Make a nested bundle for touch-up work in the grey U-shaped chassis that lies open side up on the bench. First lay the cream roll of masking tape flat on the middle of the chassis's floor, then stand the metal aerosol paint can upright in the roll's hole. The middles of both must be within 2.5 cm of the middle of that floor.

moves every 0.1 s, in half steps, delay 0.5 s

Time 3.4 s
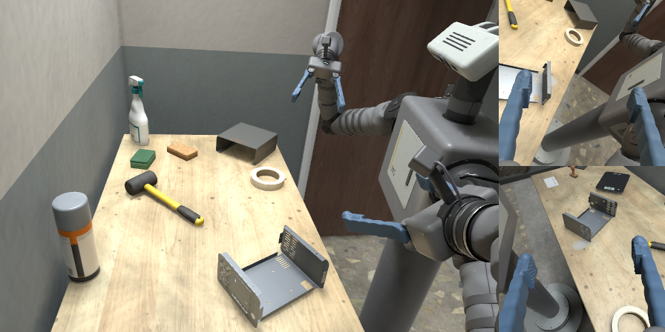C529 R554583496481549415402492517124e592627574 L558575367486543589585459533124e592626297

hold
R494512508502506498500
R485532519506514494500
R476552531509524489500
R468566542511534485500
R464576546515540483500
R465580548515542483500e567514510
R463582550517544483500e561512509
R463582550517544483460
R465582550517544483460
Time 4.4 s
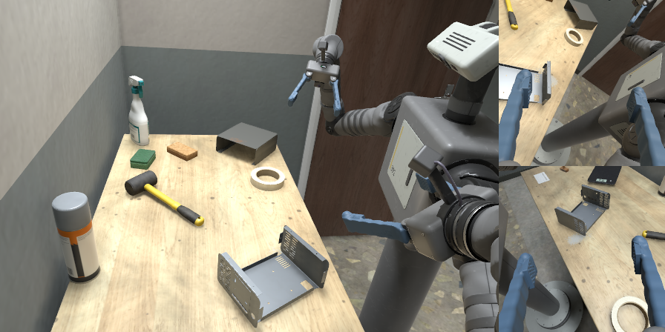C529 R551590500474553419404496528124e599629576 L558575367486543589585459533124e592626297

R465582550517544483460
R465584548517544481460
R465584548517544481460e534498506
R465584548517544481468
R466584546517542483500
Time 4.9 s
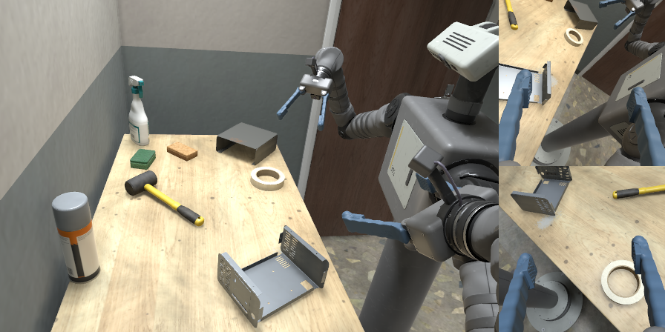C529 R544605509460564434416503553124e610632577 L558575367486543589585459533124e592626297

R466584544517542483500
R466584542517542483500
R468586542517544483500e500490506
R468586538515544483500
R472582532515540485500
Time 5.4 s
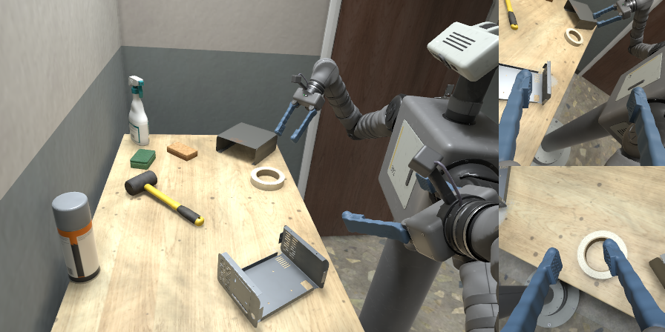C529 R537622519453576455437506577052e619632578 L558575367486543589585459533124e592626297

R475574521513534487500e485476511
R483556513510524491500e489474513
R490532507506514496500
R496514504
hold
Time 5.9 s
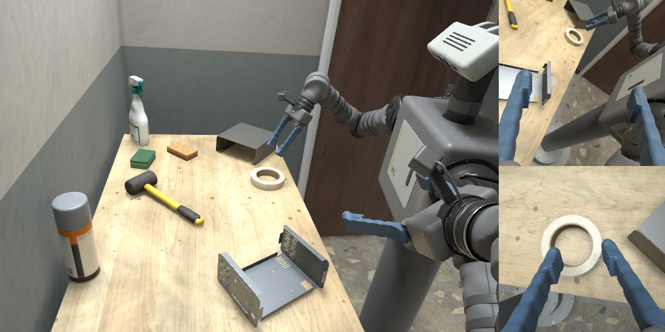C529 R529642529454586481466503594052e620629579 L558575367486543589585459533124e592626297

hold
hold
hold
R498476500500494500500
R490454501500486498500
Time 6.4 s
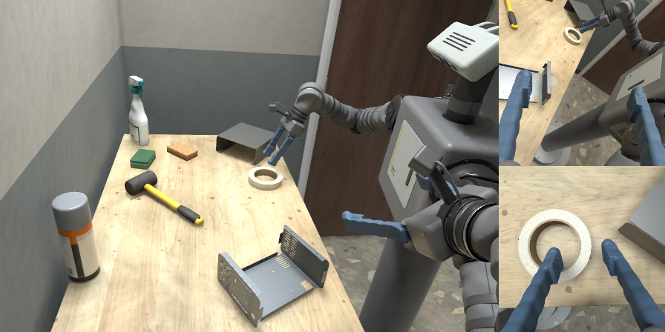C529 R527649531455589490477500597052e618626581 L558575367486543589585459533124e592626297

R462440502500474498500
R430444504500464498500
R408480503500456498500e413490487
R402522499500456498500
R422550494500462498500
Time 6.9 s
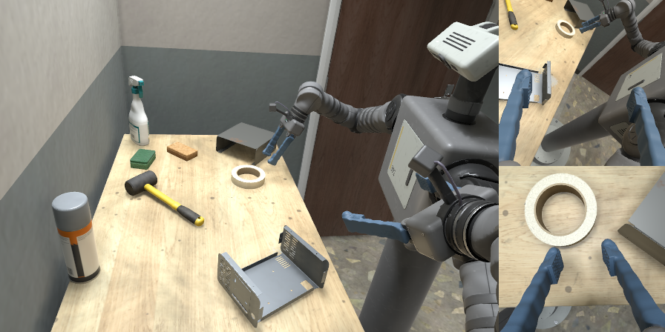C529 R527646531456589488474500597052e617624582 L558575367486543589585459533124e592626297

R447558491500472500500
R474542493
R490524497
hold
hold
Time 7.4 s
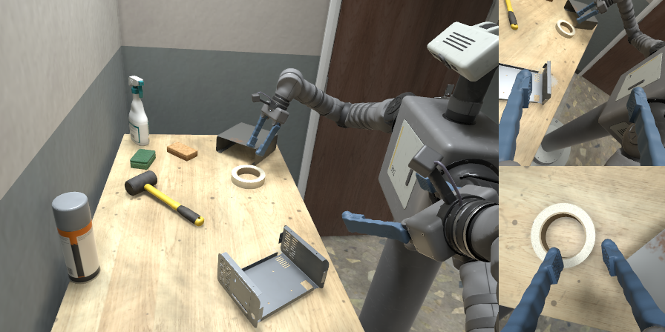C529 R511644531463590477448501586052e602622580 L558575367486543589585459533124e592626297

hold
R496500502498504502500
R490500503498508506500
R492500502498508506500
hold
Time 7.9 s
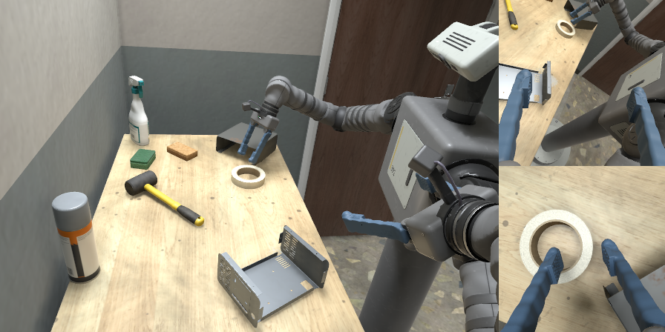C529 R507649531464590474443501582052e600624579 L558575367486543589585459533124e592626297

hold
hold
R494518498
R490538495
R483558491
R483566489498502500500
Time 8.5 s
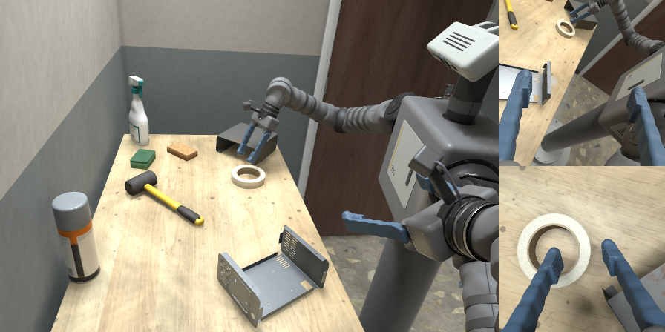C529 R506649531461589475446500584052e601625578 L558575367486543589585459533124e592626297

R485556491e501536480
R490542493
R494522496
hold
hold
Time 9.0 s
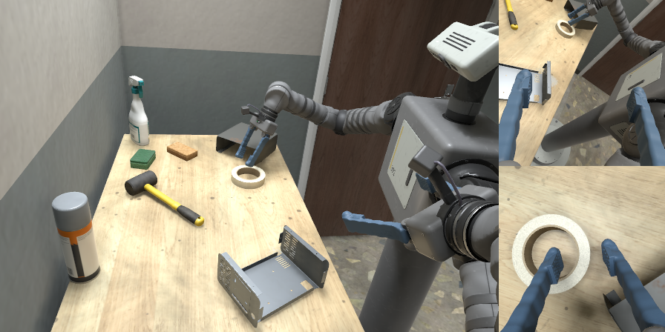C529 R504655530461589475446500584052e601629576 L558575367486543589585459533124e592626297

R500502500500500500460
R500502500500500500460
R500502500500500500460
hold
R498500500500500500460
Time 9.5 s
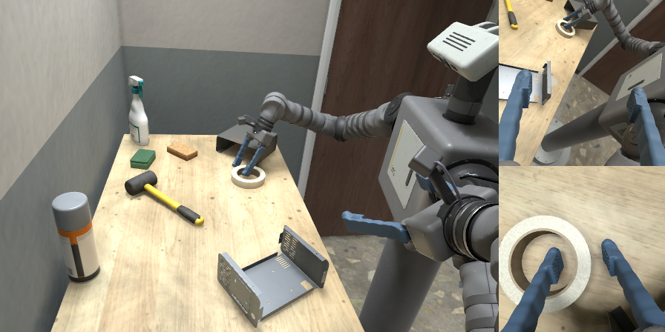C529 R503662529461588475447500585052e601633574 L558575367486543589585459533124e592626297

R498500500500500500474
hold
hold
hold
hold
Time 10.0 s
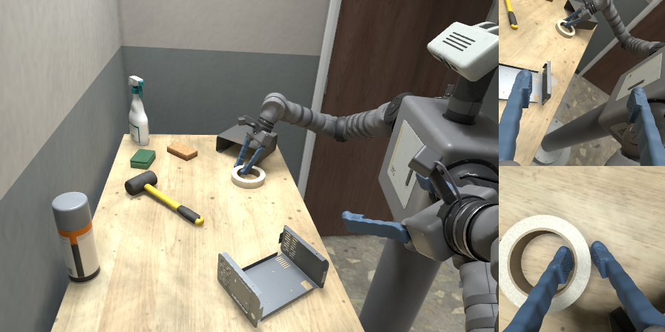C529 R503662529461588475447500585018e601633574 L558575367486543589585459533124e592626297

hold
Le482506507
Le469510512
R500498500 L498500500500500500482e461512516
R501482490500498500500 L480504505498496500500e470504510
R501460476500496500500 L456512510494492498500
R503438448500488500500 L423520518490486497500
R504420420500480500500 L395528524486480495500
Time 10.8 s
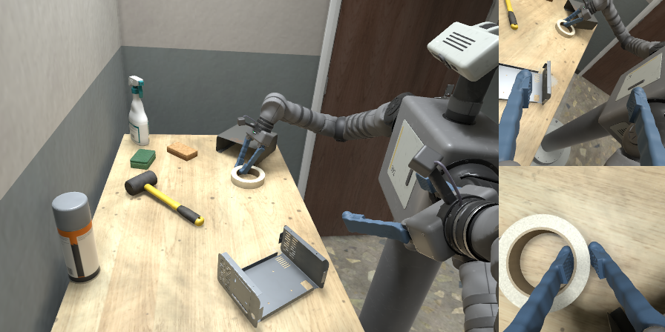C529 R502662529461588475447500585018e601633574 L558575367486543589585459533124e590626298

R506418396498472500500 L375532529484474495500
R510420381498470500500e412480469 L365536531482470495500
R511430371498468498500e408484459 L363536531480470497500
R513438367498468500500e405486449 L363536531480470497500e485412477
R513448375498470500500e411486449 L373532527482472497500
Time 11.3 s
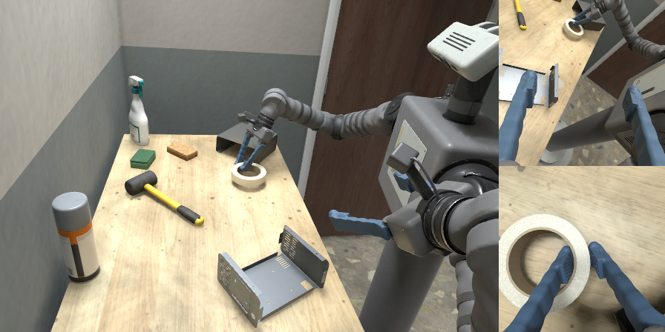C529 R502656524461588474443500582018e598631574 L550577369483547587583459539107e587626299

R512456387498474500500e421486448 L387528524486474499500
R510462395498476500500e427486448 L397526520488476499500e460444500
R510464387498476500500e425486440 L391528522488474499500e419484524
R511462375498472500500e418482428 L377530527484472497500e388500542
R513462365498470500500e415478418 L367532531482472497500
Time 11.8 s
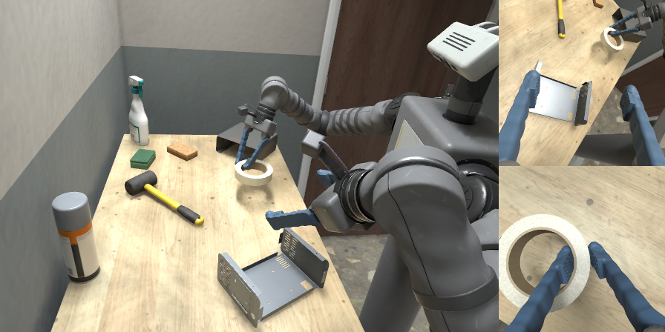C529 R504640496469589466426500567018e577626567 L520585377469561573571463560106e584606292

R514462359498470500500e417464418 L364532533480472497500
R516464357498470500500 L364532533480470497500
R516468357498470500500 L363532531480470497500
R516474357498468500500 L363532531480470497500
R516480355498468500500 L363532531480470495500
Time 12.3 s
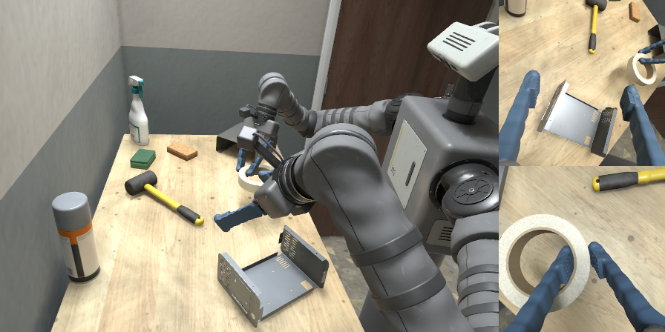C529 R505632472476588460415500552018e560622554 L497592383459569560558469576106e568600298

R516488355498468500500e450484383 L363534531480470495500
R516498355498470500500e457490378 L363534531480470497500
R516514355498470500500e469500379 L366534533480470497500
R514532359498470502500e480508385 L366534533480472497500e425448600
R515556371498470500500e492522396 L366532533480472497500e432436604
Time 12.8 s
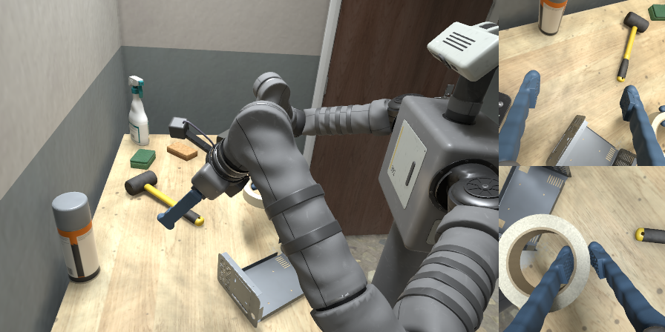C529 R507626445484589456406500534018e547616539 L472598389452577542542478588106e550598310

R514580385498470500500e503536410 L369530529480472497500e440428611
R511602409498470500500e514550431 L387526524484476499500e450436607
R507618436498470500500e521558453 L411518519486480501500e463448592
R506610462498476500500e523556475 L443510511e479468561
R503590482498484500500e519548489 L470504508496494502500
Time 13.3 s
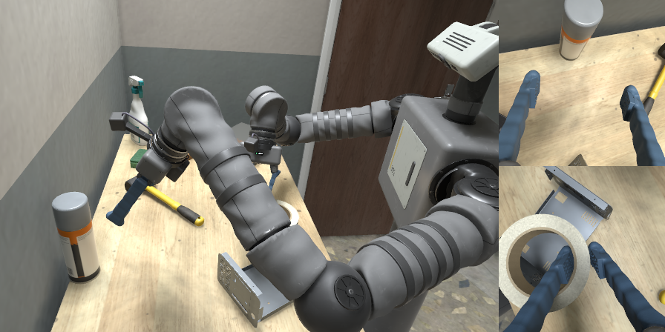C529 R510630412496589454401500510018e537614511 L442606397450584519521491597106e530588334

R502556492498490500500
hold
R500512500
R500504502500500500500
hold
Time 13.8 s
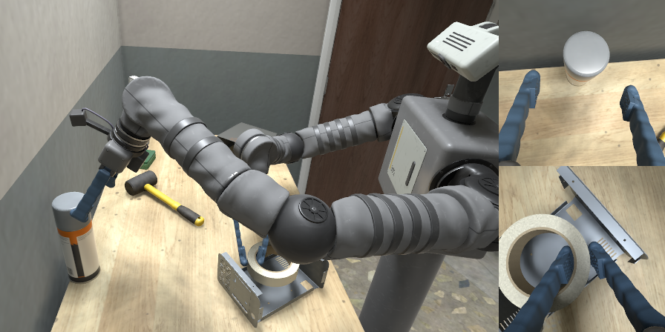C529 R511651399505588454400501491018e539624500 L425610402449586505509500600106e523578351

hold
R500518500
R498534502
R498540502
R498534502
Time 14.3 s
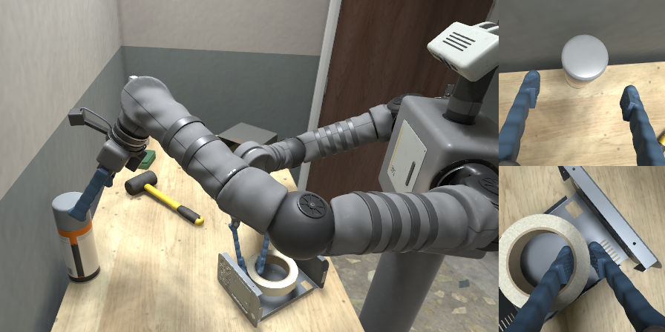C529 R511655399505588453401500489018e540626500 L424610402449586505509500600106e523578352

R500522500
R500512500500500500522
R500506500
hold
hold
